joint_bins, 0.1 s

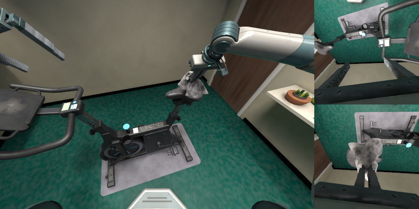R joints 101 45 -90 116 77 -82 64, 645 -195 1160, 44 6 -89, -14 99 -1, 10. L joints 99 72 -54 120 -81 104 -116, 508 397 1325, 45 -12 -88, -18 96 -22, 128. Torso joints 786. Base. Head 0 47. Camera 135 1 1511, 68 0 -73, 0 -100 0

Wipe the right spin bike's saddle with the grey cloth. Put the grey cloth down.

123 129 127 119 123 133 126 11 128 128 128 128 128 128 128 255 128 128 128 128 128 128
